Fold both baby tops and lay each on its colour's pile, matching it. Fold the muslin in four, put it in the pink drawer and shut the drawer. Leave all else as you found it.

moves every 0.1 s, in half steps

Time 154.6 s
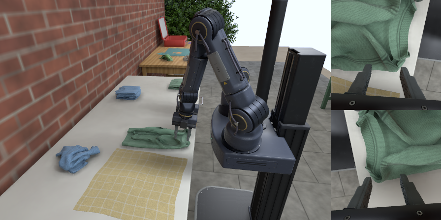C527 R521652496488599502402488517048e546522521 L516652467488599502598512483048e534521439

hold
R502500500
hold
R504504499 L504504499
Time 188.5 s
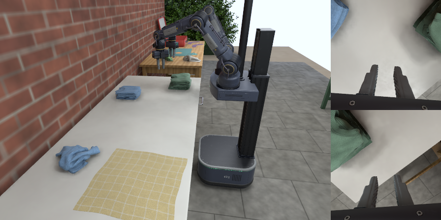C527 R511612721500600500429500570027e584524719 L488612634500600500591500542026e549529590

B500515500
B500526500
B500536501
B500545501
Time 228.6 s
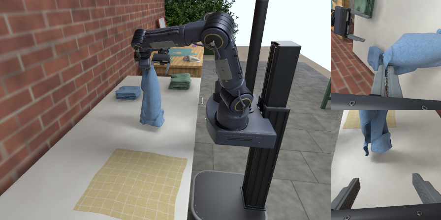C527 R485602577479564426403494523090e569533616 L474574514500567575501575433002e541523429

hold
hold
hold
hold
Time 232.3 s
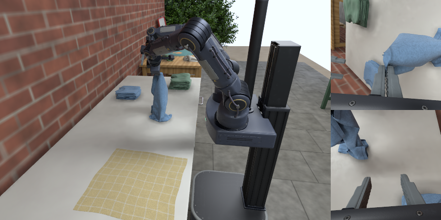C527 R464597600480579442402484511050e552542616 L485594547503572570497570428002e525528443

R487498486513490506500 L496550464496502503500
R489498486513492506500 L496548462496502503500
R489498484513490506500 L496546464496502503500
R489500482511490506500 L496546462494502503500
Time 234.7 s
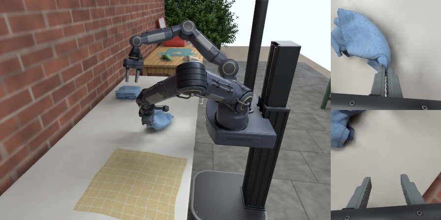C527 R446608553483596478420473446050e530541590 L476645494501585553486552416002e519555411

R491512447513482504500 L492524455494502503500e506522477
R491512445511480502500 L492524453494500501500e508518478
R493510446509480503500 L494522452494500501500e510522476
R494510450507482503500 L495520456494500501500e512528474
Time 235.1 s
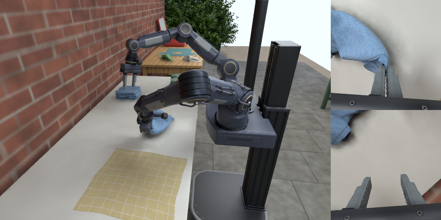C527 R443611540484597484430477432050e525543581 L474651482500587549485548414002e521560405

R495506458505484503500 L496514462
R497504468505486503500 L495512470496500501500
R498502478504490501500 L499506480
R500500490 L501502492
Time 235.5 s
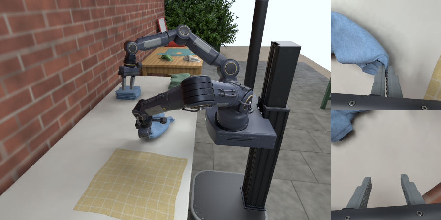C527 R442612533484598486437479425050e523546576 L473653476499588547485547413002e523563402

L502500498
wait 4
R505500503 L503498504
hold
R503498504 L501498504
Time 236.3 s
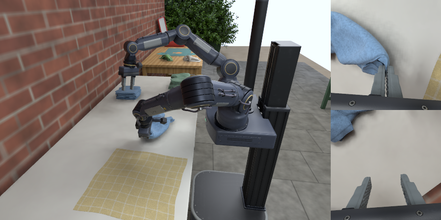C527 R443613534484598486437479425050e523546576 L473654477499588547485547413002e523563402

hold
L502498502
hold
L502498500500500500540
L502504500500500500540
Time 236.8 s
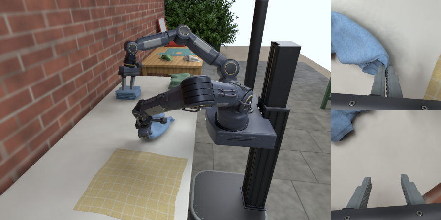C527 R442612534484598486437479425050e522546576 L473653477500588547485547413002e523563402

L502506498500500502540
L501504496500500502540
L501498492500500500540
L500490488500500500529
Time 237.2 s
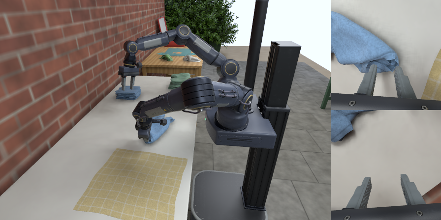C527 R442612534484598486437479425050e522546576 L473654475499588548485547413030e524564401

L500482486e510506488
L500474486e514508485
L500470490498496498500e511496494
L502468498493486493500
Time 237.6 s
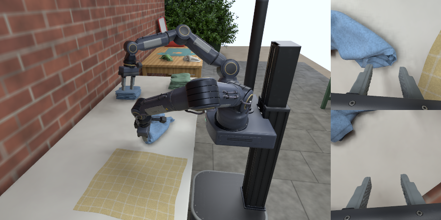C527 R442613534484598486437479425050e522546576 L472649472499588547487546412044e527564399

L503468506490472490500
L504464511487460484500
L506462513484452480500
L505464515482446479500
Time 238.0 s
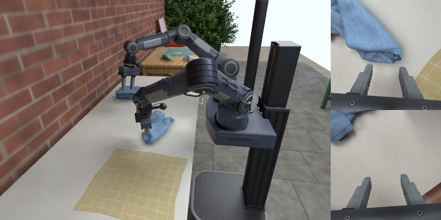C527 R442612534484598486437479425050e522546576 L473642474497593537520537409044e527552406

L505470515482444479500e492440560
L505476517487444482500
L505482519491444485500
L504484522491442485500
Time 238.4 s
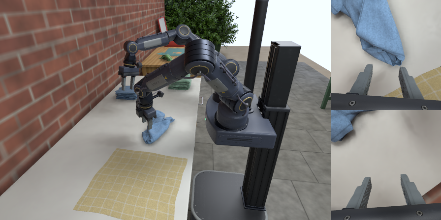C527 R442612534484598486437479425050e522546576 L473637478497596527560524424044e526541417

L502486522492442487500
L502486522492442487500
L504488522491442485500
L503490520491442485500
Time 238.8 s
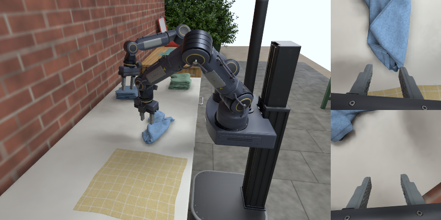C527 R442612534484598486437479425050e522546576 L473635483497598520589512455044e525535426

L503494520492442487500
L503496520492442489500
L503498520492442489500
L503498518492440491500
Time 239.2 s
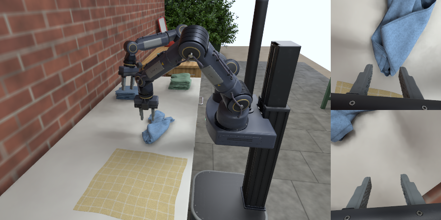C527 R442612534484598486437479425050e522545576 L474635487498599513600502496044e523533434

L503500518495440495500
L501500516495440497500
L503500516493440495500
L503500516493440495500
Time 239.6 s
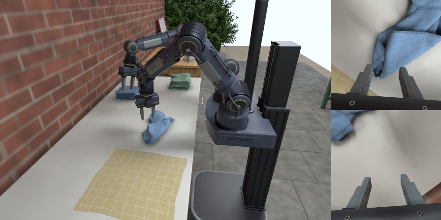C527 R442612534484598486437479425050e522545576 L474635490497600507592500540044e522530442

L503500516495440497500
L502500514495440497500
L502502514495440495500
L502502514493442495500
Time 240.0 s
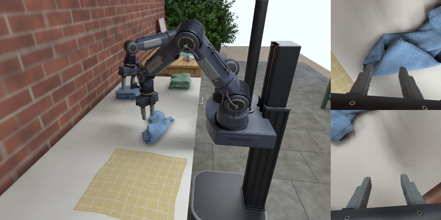C527 R442612534484598486437479425050e522545576 L474636493498600502566499575044e521529449

L503502516495440495500
L503502516498440498500
L504506513500440500500
L503506516500440500500e494502521
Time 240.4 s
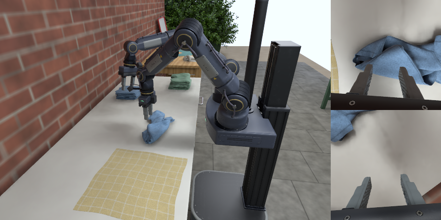C527 R442612534484598486437479425050e522545576 L474637496499600500527500596044e521529455

L503508516500438500500
L502508514500438500500
L502510514500442500500
L502512514500440500500
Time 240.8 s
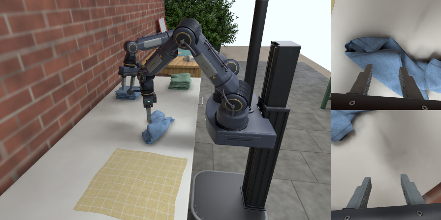C527 R442612534484598486437479425050e522545576 L474639499500600500482500598044e520529460

L502512514500442500500
L502512512500448500500
L502510510500456500500
L501506506500466502500
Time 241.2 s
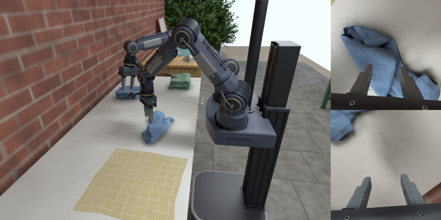C527 R442612534484598486437479425050e522545576 L474642501500600500448500586044e520529466

L503504506500478502500
L502502502500490500500
hold
hold
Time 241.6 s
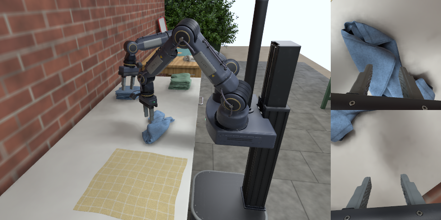C527 R442612534484598486437479425050e522545576 L474642502500600500442500582044e520529468

hold
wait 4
L500506502500494500500
L499514506500486500500
L496522513500478500500
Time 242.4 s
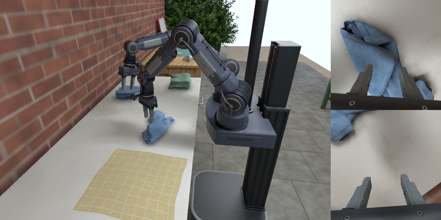C527 R442612534484598486437479425050e522545576 L473644502500600500439500579044e519530469

L494526515502474500500
L496530511500474500500
L499534506500474500500
L501534504500482502500
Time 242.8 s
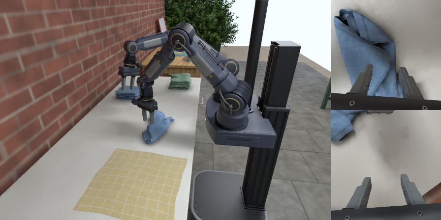C527 R442612534484598486437479425050e522545576 L472650505500600500425500566044e516534474

L502536500500490502500
L502532500500496500500
L502530500500496500500
L502522500
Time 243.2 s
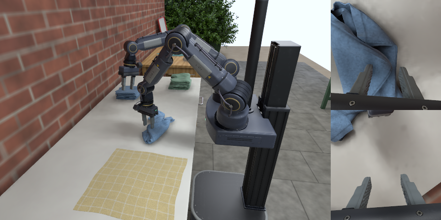C527 R442612534484598486437479425050e522545576 L472658505500600500421500562044e513537477

L502514500
hold
hold
hold
L502500500500500500492
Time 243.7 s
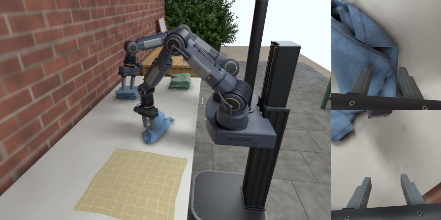C527 R442612534484598486437479425050e523545576 L472660505500600500421500561044e512539478

hold
hold
L502498500500500500492
hold
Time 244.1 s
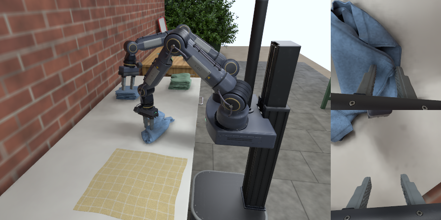C527 R442612534484598486437479425050e522545576 L472660505500600500421500561031e512539478

L502498500500500500492
hold
L502498500500500500492
hold
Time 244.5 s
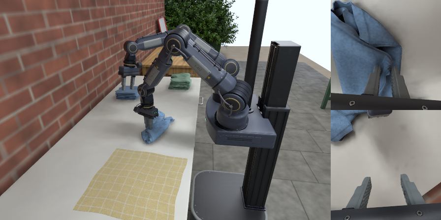C527 R442612534484598486437479425050e522545576 L472660505500600500421500561015e512539478

L500500500500500500493
hold
L502500500500500500497
hold
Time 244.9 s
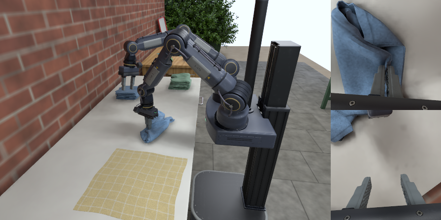C527 R442612534484598486437479425050e522545576 L472660505500600500421500561003e512539478

hold
hold
L502498500500500502497
L502500500
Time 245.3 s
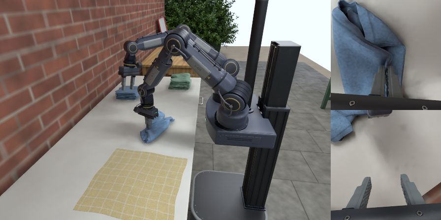C527 R442612534484598486437479425050e522545576 L472660505500600500421500561003e512539478

hold
hold
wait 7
R502500500500500502495 L504486499502502500500
R502500498 L508470497502508502500
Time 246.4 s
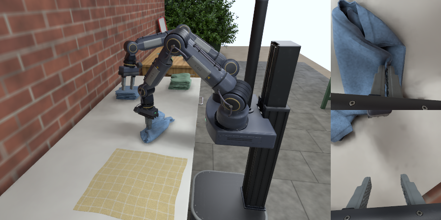C527 R442613534484598486437479425050e523545576 L472660505500600500421500561003e512538477

R501500496498500500500 L511454492505512503500
R501502492 L514444489505516503500
R500506490 L518446485505522503500
R502508487 L521452480505528505500
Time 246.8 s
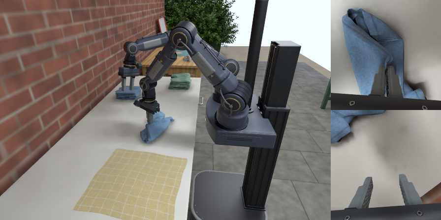C527 R442613533483598485437478426045e522546575 L475649503497600504430495571003e518531470

R502510487500502500500 L522458476505530505500e527474447
R504512485500504500500 L524462476503530506500e527476447
R506514485502504500500 L526466473503530508500e530478450
R507514483502504500500 L526472473503530508500e531480454
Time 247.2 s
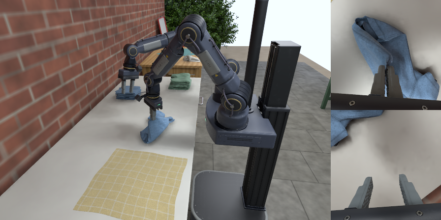C527 R442616530484598486435479427045e521547574 L480641498494599508447490584003e525525459

R507516483500504500500 L525478471503532506500e527486457
R507518483500504500500 L528484473503532506500
R509518480502504498500 L528492475503530506500
R510518478502504498500 L528496477501530508500
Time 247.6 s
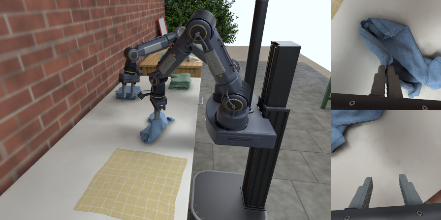C527 R444620526484598487433480429045e520547571 L485637492491599512468486594003e532522450

R512520478502504498500 L528500477501530508500
R516520477501504496500 L531502478501532508500
R518522475501504496500 L531502478501532506500
R520524472501504496500 L530502477499530508500
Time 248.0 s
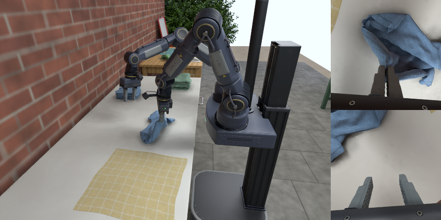C527 R446625520486598489430482431045e519549568 L491638487489598515492484598003e536520444

R521526470501504496500 L531504478499530508500
R523528470501504496500 L531504480501532508500
R523528470501502496500 L530504483501530508500
R525530469501504496500 L528506485499530508500
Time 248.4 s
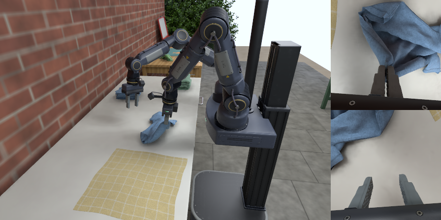C527 R451631514489599490428486432045e518550563 L497639483487597519515483597003e541520440

R527532471501504496500 L526508485499530506500
R531534468501504494500 L524508488499526504500
R531534470501504494500 L523508490499520504500
R528528475499504496500 L517508493499514504500
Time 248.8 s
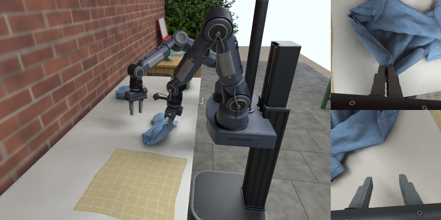C527 R456638507493599492425489434045e517552559 L502641480487597520533485593003e543520437

R525522481500502498500 L513508496498510502500
R518514489500502498500 L508506499498508502500
R509508494
R504502499
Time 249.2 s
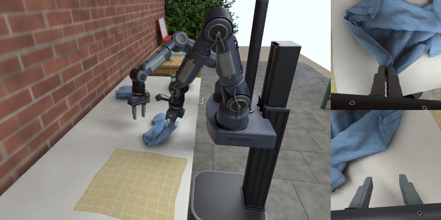C527 R460642504495599492424490436045e517552557 L504642479486597520539486591003e542520437

hold
hold
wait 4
R507498493500496500500
R511500482502490500500
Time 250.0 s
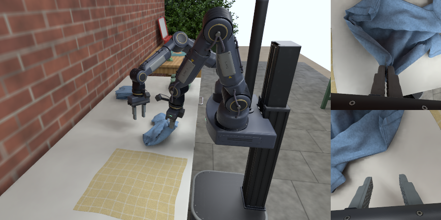C527 R460642504495599491425490435045e517552557 L504642479486597520539486591003e542520437

R518504473502482498500
R523506466500478498500
R524510463500476500500
R524512465500476500500
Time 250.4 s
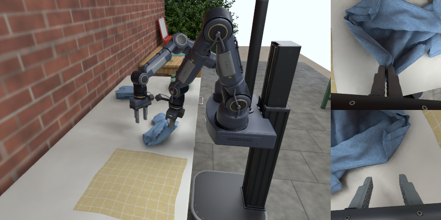C527 R464644497497600492435492424045e516554553 L504642479486597520539486591003e542520437

R525516469500476498500
R526520473502476498500
R526524475502476498500
R525526478502478498500
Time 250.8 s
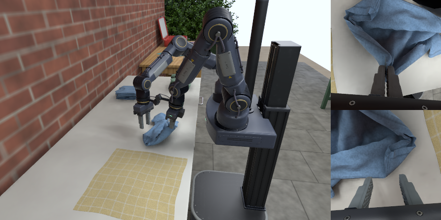C527 R469648490500600492450494414045e515557550 L504642479486597520539486591003e542520437

R518532485500482498500
R509536492500486498500
R504536497500492498500
R504532499500496500500
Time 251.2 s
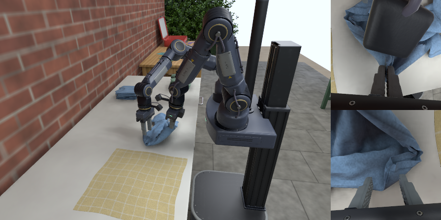C527 R472656488503600493459495409045e513562547 L504642479486597520539486591003e542520437

R504524501
R502516502
R500508502
hold
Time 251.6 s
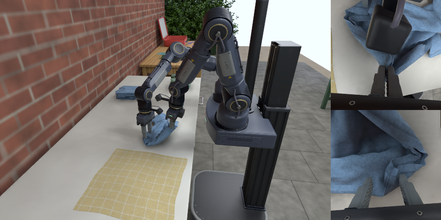C527 R472660488502600493460495409045e513564546 L504642479486597520539486591003e542520437

R502498502
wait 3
R502498502500500500492
hold
R502500502
hold
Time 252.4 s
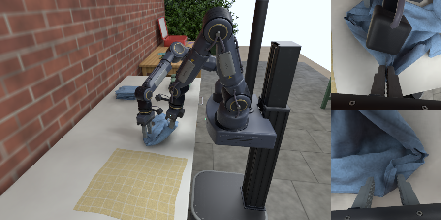C527 R472660488502600493460495409037e513564546 L504642479486597520539486591003e542520437

R502498502500500500492
R502498502
R502498502500500500492
hold
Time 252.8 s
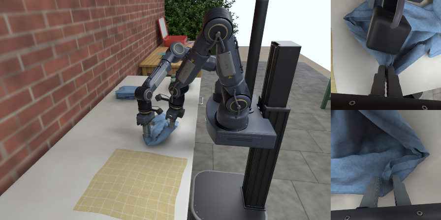C527 R472660488503600493460495409021e513564546 L504642479486597520539486591003e542520437

R502498502498500500492
hold
R502498502500500502495
hold
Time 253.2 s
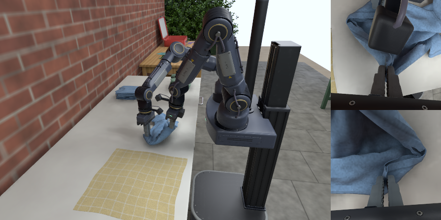C527 R472660488502600493460494409006e513564547 L504642479486597520539486591003e542520437

R502498500500500500497
hold
hold
hold
R503500504500500500497
